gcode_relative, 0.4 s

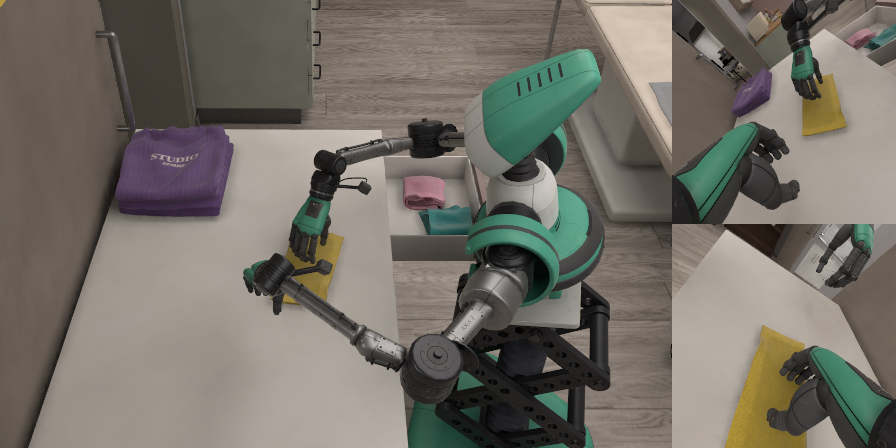R 514 25 850, 0 -3 -100, 20 98 -3, 51, tips 15 14 124, 21 80 126, 4 79 126, -12 80 122, -28 82 109. L 530 300 956, 3 -3 -100, -51 86 -4, 40, tips 15 -19 124, 21 -74 125, 4 -75 125, -12 -75 121, -27 -76 110. Base. Camera 134 1310 2139, 19 -72 -67, -97 -26 1

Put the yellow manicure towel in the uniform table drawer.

T1 G91 G1 X11.9 Y20.1 Z-16.1 A1.1 B-0.3 C12.7 S50.8
T2 G91 G1 X0.0 Y0.0 Z0.0 A0.0 B0.0 C0.0 S40.4
